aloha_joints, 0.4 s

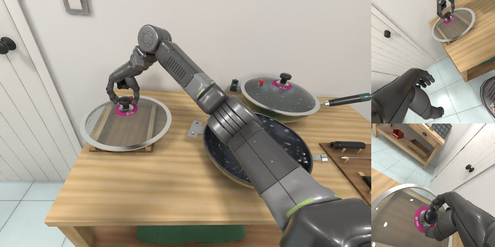R joints 88 20 -45 52 74 -83 -32, 679 -148 116, 0 0 -100, 58 81 0, 48, tips 15 15 124, 24 79 125, 6 78 125, -10 40 66, -22 39 59. L joints 96 55 -52 114 90 -107 36, 422 240 202, -25 9 -96, -91 33 26, 67, tips 15 -6 124, 21 -88 126, 4 -87 125, -12 -88 122, -27 -87 110. Torso joints 205. Base. Head -30 33. Camera 138 -44 460, 65 -42 -64, -50 -87 7
[1.675, 0.962, -0.903, 1.983, 1.579, -1.866, 0.635, 0.69, 0.015, -0.006, 0.124, 0.021, -0.088, 0.126, 0.004, -0.087, 0.125, -0.012, -0.088, 0.122, -0.027, -0.087, 0.110, 1.528, 0.349, -0.781, 0.901, 1.293, -1.447, -0.550, 0.50, 0.015, 0.015, 0.124, 0.024, 0.079, 0.125, 0.006, 0.078, 0.125, -0.010, 0.040, 0.066, -0.022, 0.039, 0.059, 0.205, 0.000, 0.000, 0.000, -0.524, 0.577]

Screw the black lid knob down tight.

[1.676, 0.962, -0.903, 1.983, 1.579, -1.866, 0.635, 0.69, 0.015, -0.006, 0.124, 0.021, -0.088, 0.125, 0.004, -0.088, 0.125, -0.012, -0.087, 0.122, -0.028, -0.090, 0.108, 1.528, 0.349, -0.782, 0.903, 1.291, -1.446, -0.546, 0.40, 0.015, 0.021, 0.124, 0.024, 0.073, 0.125, 0.006, 0.073, 0.125, -0.010, 0.040, 0.066, -0.021, 0.039, 0.059, 0.205, 0.000, 0.000, 0.000, -0.523, 0.578]
